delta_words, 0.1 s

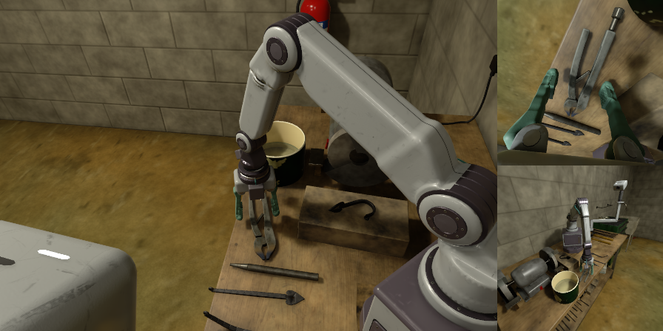R -22 658 556, 0 100 -1, 100 0 9, 70. Camera 698, -4 68 73, 100 6 0

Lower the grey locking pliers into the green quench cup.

R right 4 down 10 near 3 tipaway 0
